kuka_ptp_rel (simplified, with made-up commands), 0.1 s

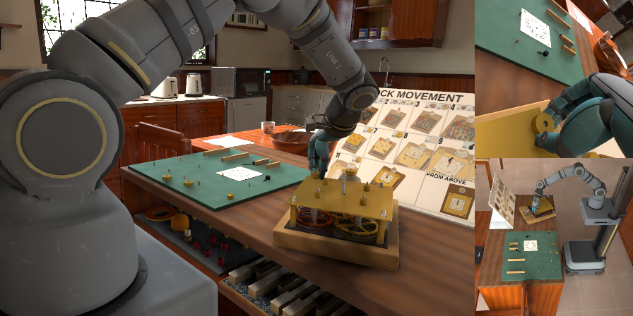R joints 8 45 7 78 40 44 -86, 594 75 98, 0 0 -100, 54 84 1, 14, tips 11 24 104, 18 53 106, 6 48 104. Torso joints 592. Base. Camera -28 -344 323, 65 71 -26, 74 -67 1

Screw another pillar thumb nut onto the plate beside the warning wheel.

PTP_REL {A1 -0.12, A2 0.01, A3 -0.12, A4 -0.02, A5 0.12, A6 -0.06, A7 0.69}
GRIP(0.0)
